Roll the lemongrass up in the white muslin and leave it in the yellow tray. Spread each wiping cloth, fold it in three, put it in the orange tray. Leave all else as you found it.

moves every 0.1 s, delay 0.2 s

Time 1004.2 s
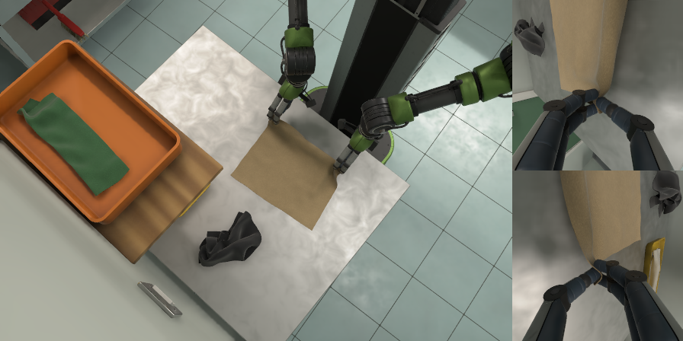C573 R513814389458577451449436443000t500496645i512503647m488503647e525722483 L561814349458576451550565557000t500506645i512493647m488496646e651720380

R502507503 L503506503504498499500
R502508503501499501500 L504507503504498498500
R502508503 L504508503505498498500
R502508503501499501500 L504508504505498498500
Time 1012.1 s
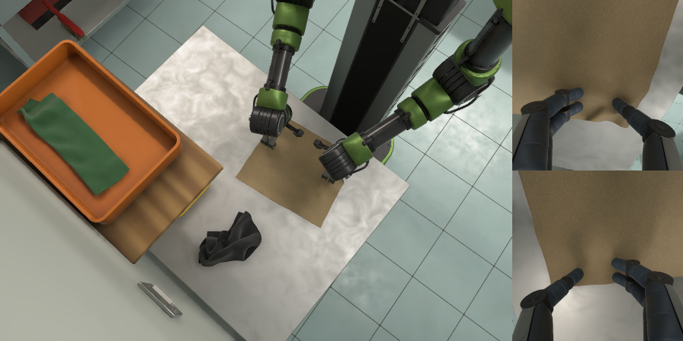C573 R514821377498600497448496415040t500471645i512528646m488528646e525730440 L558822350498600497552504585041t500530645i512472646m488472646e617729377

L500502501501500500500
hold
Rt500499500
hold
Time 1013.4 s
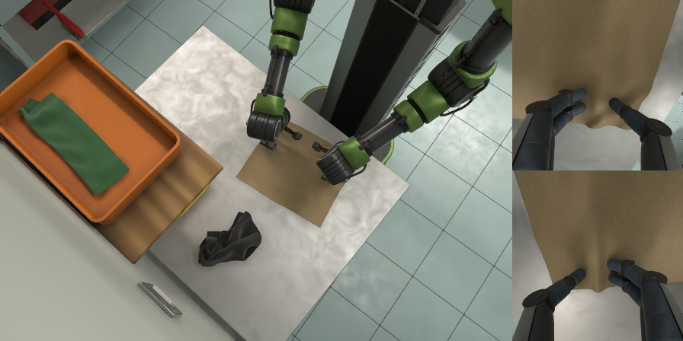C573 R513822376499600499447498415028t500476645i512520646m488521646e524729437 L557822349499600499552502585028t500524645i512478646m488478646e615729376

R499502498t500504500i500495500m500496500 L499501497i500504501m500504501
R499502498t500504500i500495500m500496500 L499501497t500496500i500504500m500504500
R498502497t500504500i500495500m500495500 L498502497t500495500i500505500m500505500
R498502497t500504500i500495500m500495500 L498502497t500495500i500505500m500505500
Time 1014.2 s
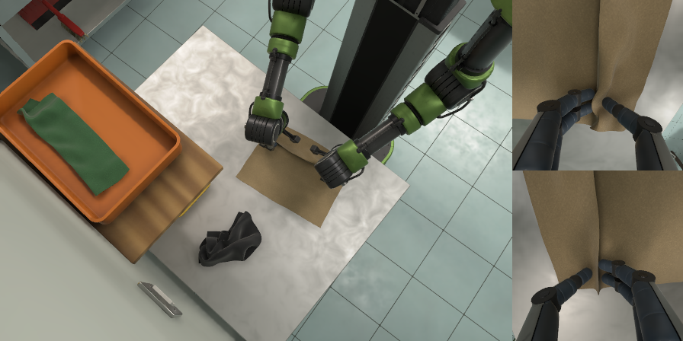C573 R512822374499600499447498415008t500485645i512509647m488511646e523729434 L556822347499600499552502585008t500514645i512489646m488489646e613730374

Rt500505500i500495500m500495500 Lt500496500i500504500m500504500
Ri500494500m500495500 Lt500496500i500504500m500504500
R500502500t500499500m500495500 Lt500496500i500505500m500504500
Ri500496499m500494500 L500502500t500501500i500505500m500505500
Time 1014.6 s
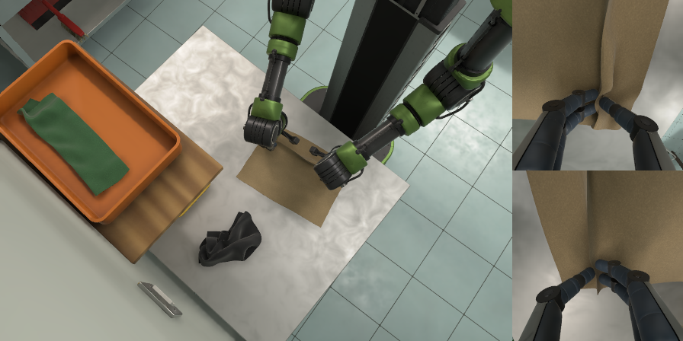C573 R511822373499600499447498415000t500488646i512505647m488507647e523729434 L555822346499600499552502585001t500511645i512493647m488493647e612730374

Rt500506498i500494498m500495498 Li500506500m500506500
Rt500516493i500488494m500490494 Lt500497499i500502499m500502499
Rt500525487i500482489m500484490 Lt500487495i500508496m500507496
Rt500526486i500480489m500482490 Lt500477489i500515492m500514492
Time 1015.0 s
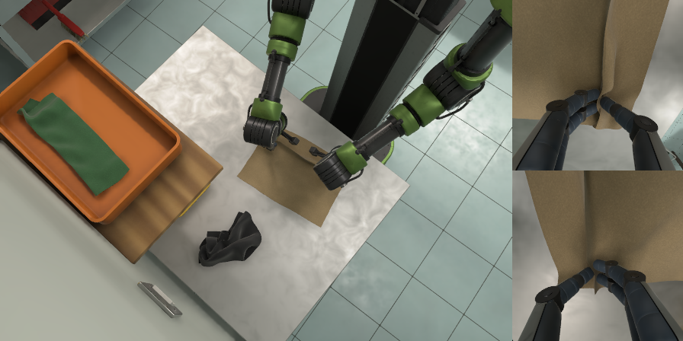C573 R511822372499600498447498415000t500487646i512502647m488504647e523729433 L555822346499600499552502585000t500513646i512496648m488496647e612730374

Ri500481489 Lt500472485i500520489m500520489
Rt500524487
hold
hold
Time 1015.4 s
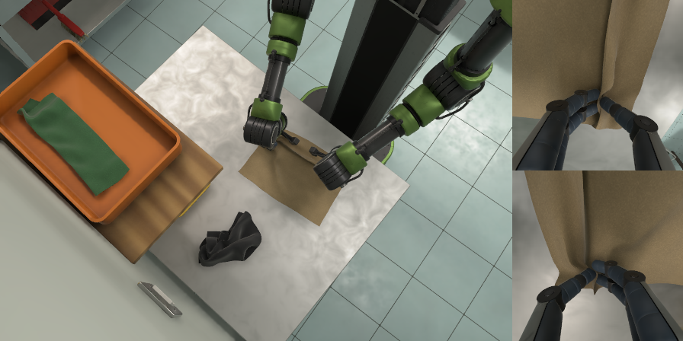C573 R511822372499600498447498415000t500490645i512501646m488503646e523729433 L555822346499600499552502585000t500511646i512495647m488495647e612730374

hold
R501499502499500501500 L501499501499500500500
R501496502 L501496501498500501500
R501491502498500502500 L501492501497500502500
R501487501497500502500 L501487502497500502500
R501485501497500503500 L501484502496501503500
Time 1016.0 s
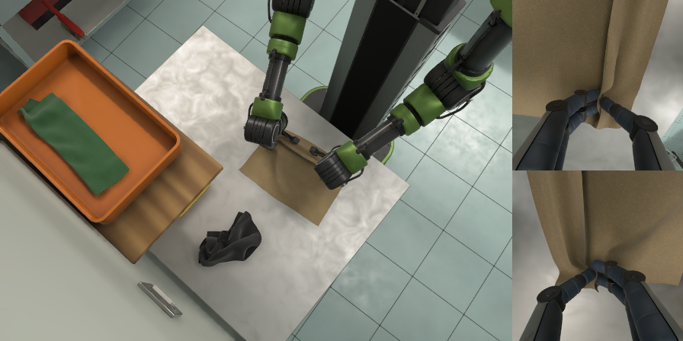C573 R511821373498600497447497415000t500490645i512501646m488503646e524729435 L555821346498600497552504585000t500511646i512495647m488495647e614730375

R501483501496500503500 L499480501495502503500
R499476501493501505500 L495475499493504505500
R496470501491501506500 L491470496490506505500
R493466501489501507500 L488467494489507506500
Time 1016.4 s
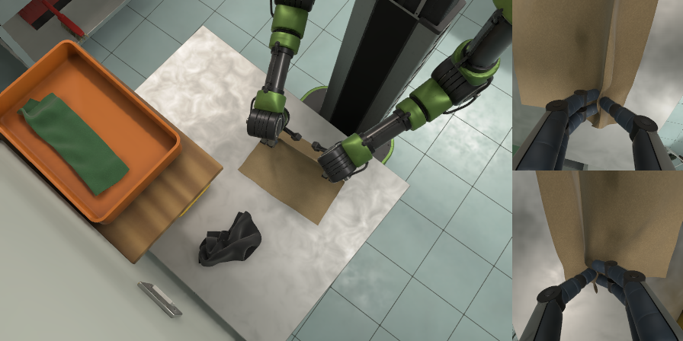C573 R511815373494600492447490416000t500490645i512501646m488503646e525730441 L554815346494599491554511584000t500511646i512494647m488495647e618729378

R492465501490502507500 L487466493489507506500
R492466500490502507500 L487467493490507506500
R492466500491502507500 L487467493490507506500
R493468500491501507500 L488468493490507505500
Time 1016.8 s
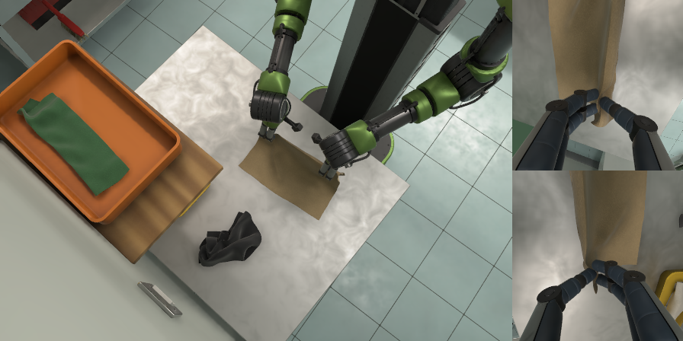C573 R508803372486597480447476419000t500490645i512501646m488503646e528729451 L550803343485597480559525577000t500511646i512494647m488495647e623728379

R493469499492502507500 L489469493491507505500
R494469499492502507500 L490470494491507505500
R494470500493502507500 L489470494491508505500
R494469500493501507500 L489470494491508505500
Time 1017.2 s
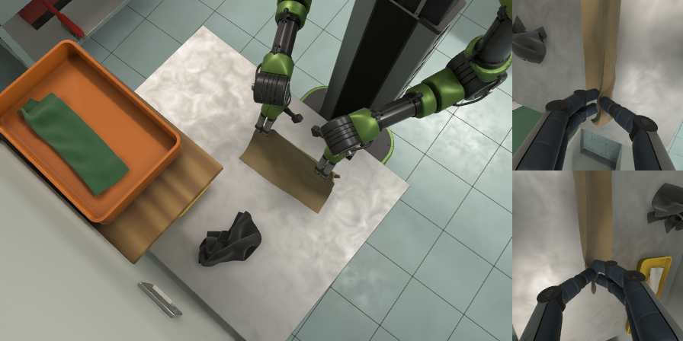C573 R505792372477593471448463423000t500490645i512501646m488503646e529729458 L545792340477593471563537568000t500511646i512494647m488495647e625728379

R494471500493502507500 L490471495491507505500
R495476499494502506500 L492476496493506504500
R497482499495501504500 L494482497495504503500
R498490500497500503500 L497490498
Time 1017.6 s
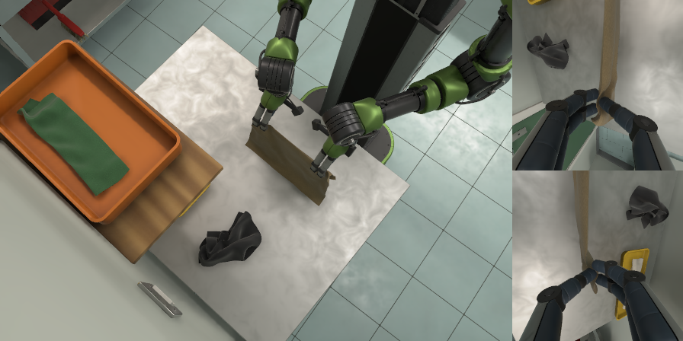C573 R503782371469588464450453427000t500490645i512501646m488503646e530728462 L541782338469588464566547558000t500511646i512494647m488495647e627728379

L499495499498501501500
hold
hold
L501500501
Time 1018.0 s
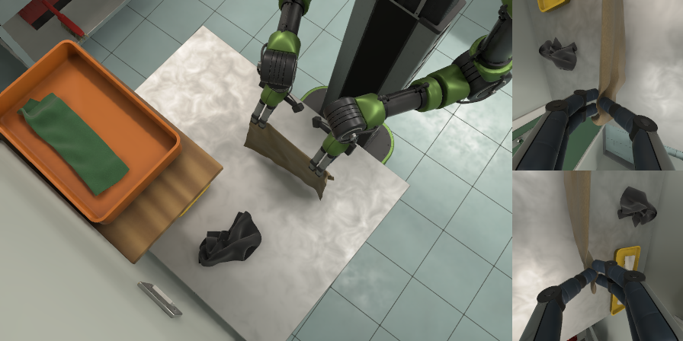C573 R502780371467587462451450428000t500490645i512501646m488503646e530728464 L540780337467587462567549556000t500511646i512494647m488495647e628728379

hold
hold
hold
R500499501
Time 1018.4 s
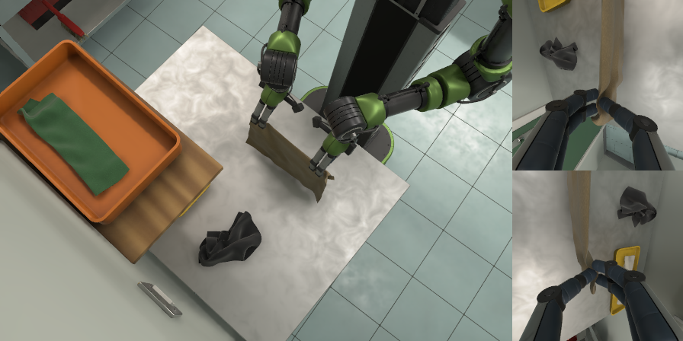C573 R502780371467587462451450428000t500490645i512501646m488503646e530728464 L541780337467587462567550555000t500511646i512494647m488495647e628728379

hold
hold
hold
hold
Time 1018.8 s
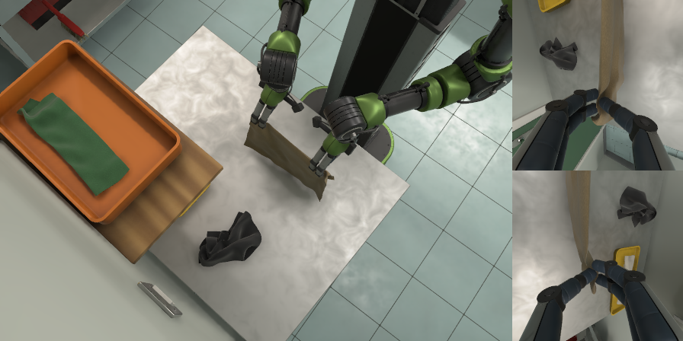C573 R502780371467587462451450428000t500490645i512501646m488503646e530728464 L541780337467587462567550555000t500511646i512494647m488495647e628728379

hold
hold
hold
hold
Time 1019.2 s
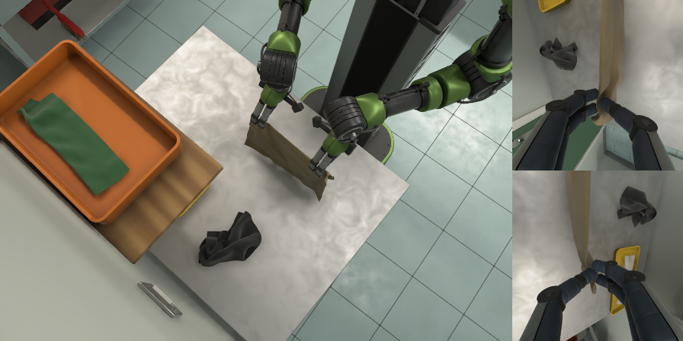C573 R502780371467587462451450428000t500490645i512501646m488503646e530728464 L541780337467587462567550555000t500511646i512494647m488495647e628728379

hold
hold
hold
hold
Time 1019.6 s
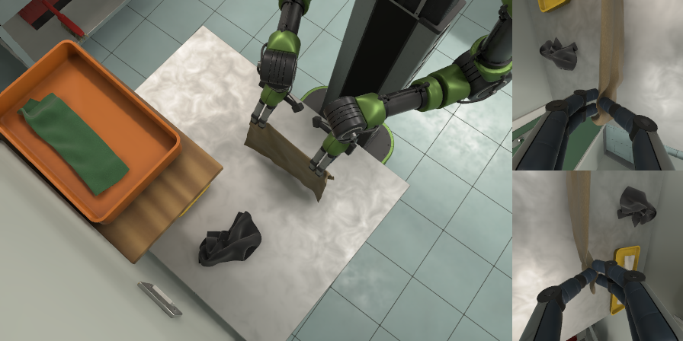C573 R502780371467587462451450428000t500490645i512501646m488503646e530728464 L541780337467587462567550555000t500511646i512494647m488495647e628728379

hold
hold
hold
hold
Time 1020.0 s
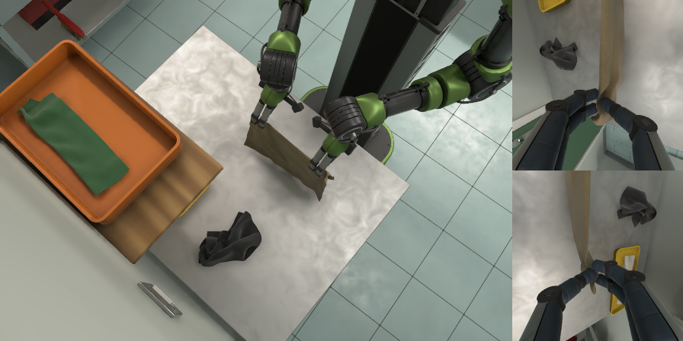C573 R502780371467587462451450428000t500490645i512501646m488503646e530728464 L541780337467587462567550555000t500511646i512494647m488495647e628728379

hold
hold
hold
hold
hold
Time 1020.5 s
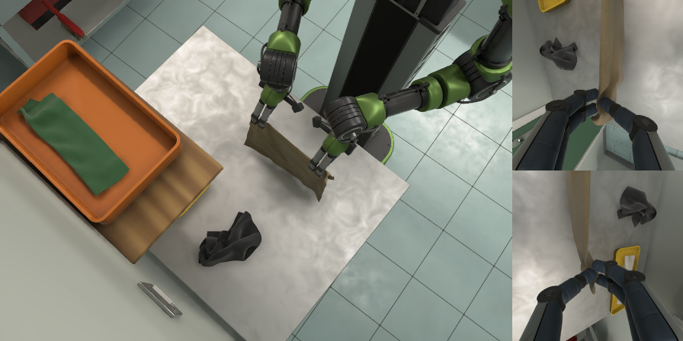C573 R502780371467587462451450428000t500490645i512501646m488503646e530728464 L541780337467587462567550555000t500511646i512494647m488495647e628728379

hold
R500500500 L500500500
R498502498500501500500 L498502498501497501500
R495505495500502499500 L496505495502494503500
R492509490499502499500 L492509491504490504500
R489513487499502499500 L489512486505487505500
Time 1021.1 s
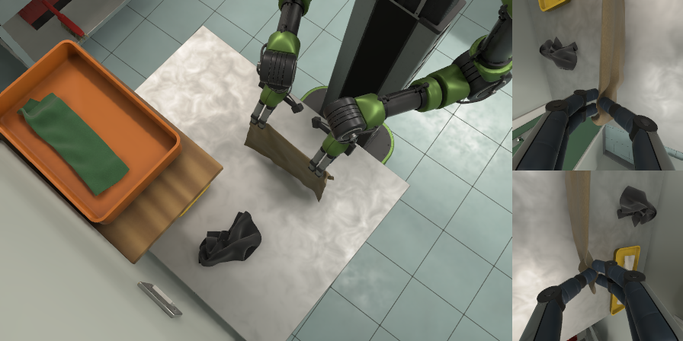C573 R501780370467587463450450429000t500490645i512501646m488503646e530728462 L540780337467587462565550558000t500511646i512494647m488495647e627728379

R486516484500502499500 L486515484505490504500
R485517483 L485517482
R484518482501501498500 L484518482502498500500
R484519482 L484519482501500499500
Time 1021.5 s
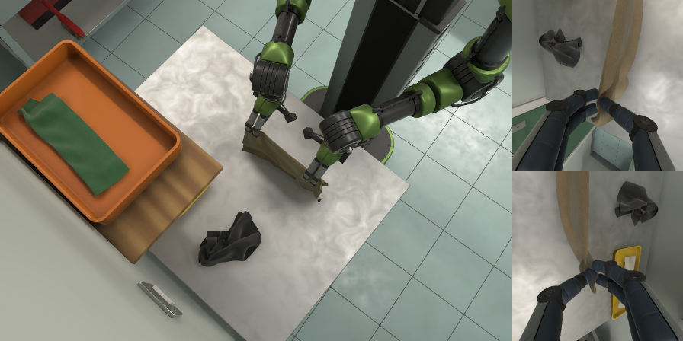C573 R497786365467587463448451430000t500490645i512501646m488503646e529729456 L535785332468587463555549568000t500511646i512494647m488495647e621729378

R485519482501500499500 L485519482501500499500
R486518484501500499500 L486518483501500499500
R488516486 L488516485501500499500
R489514487501500499500 L489514488
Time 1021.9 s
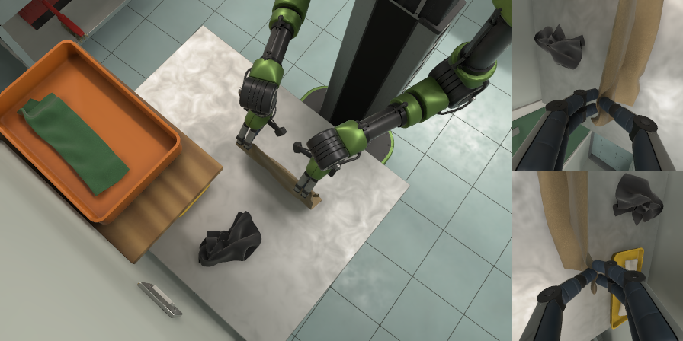C573 R491792359469588464447453430000t500490645i512501646m488503646e527730448 L530792325469588464555547569000t500511646i512494647m488495647e613730374

R490513489 L490513489
R490512489 L490513489
R491512489 L491513489501500499500
R491512489501500500500 L491512489
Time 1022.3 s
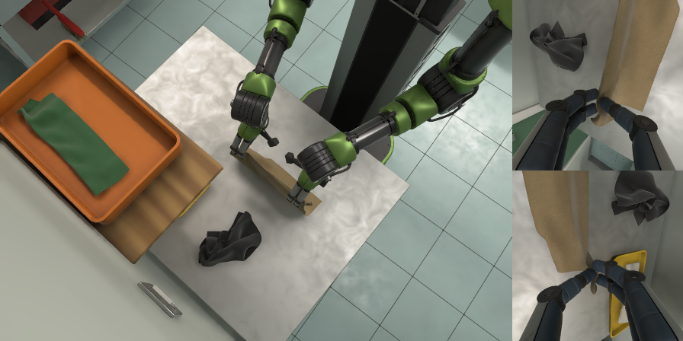C573 R487797354470589465446454429000t500490645i512501646m488503646e525730441 L526798321469589465556546569000t500511646i512494647m488495647e607730371

R492510491 L492510491
R494508494 L494507494
L498504497
hold
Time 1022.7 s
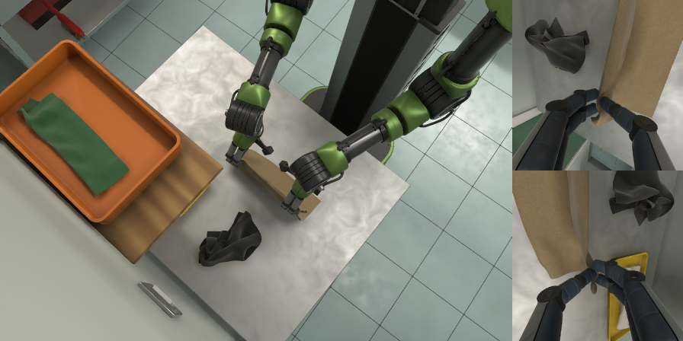C573 R484801351470589466446455429000t500490645i512501646m488503646e523729436 L523802317470589466556545569000t500511646i512494647m488495647e602729368

hold
hold
hold
hold
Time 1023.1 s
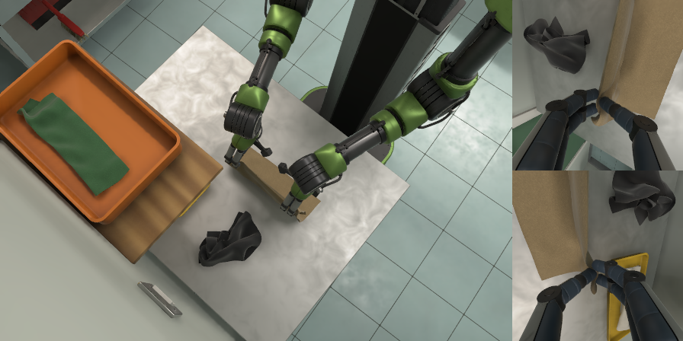C573 R484802351470589466446455429000t500490645i512501646m488503646e523729436 L523802317470589466556545569000t500511646i512494647m488495647e602729368

hold
L500499501
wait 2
R502499502499500500500 L502498502499501500500
R504498504498501500500 L504498504
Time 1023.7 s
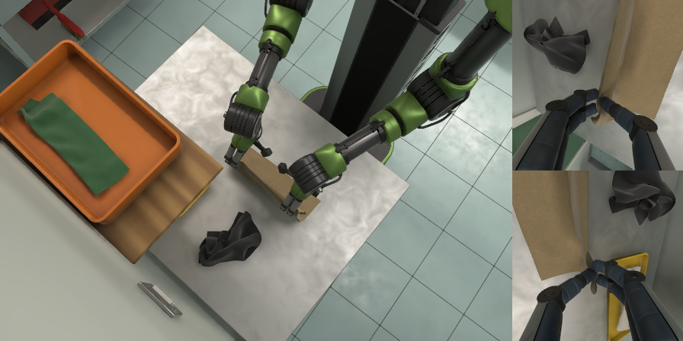C573 R484802350470589466446455429000t500490645i512501646m488503646e523729436 L522802317470589466556545569000t500511646i512494647m488495647e602729368

R506501507497501501500 L507499508498502501500
R508504510496501502500 L509501510497502502500
R509508511496501503500 L510506511496502502500
R510511511496500504500 L509511511495501503500
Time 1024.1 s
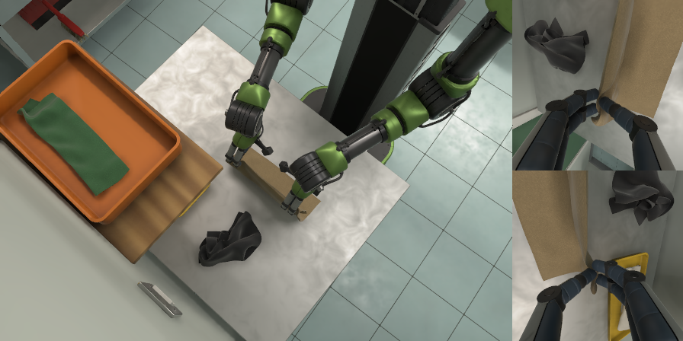C573 R485802352469588464446453430000t500490645i512501646m488503646e524729440 L524802318469589465557547568000t500511646i512494647m488495647e605730370

R510514510496500504500 L510515512495501503500
R510516511496500503500 L510516512496500504500
R509516511496500503500 L510516512496500504500
R509516512496500503500 L510516511496500504500
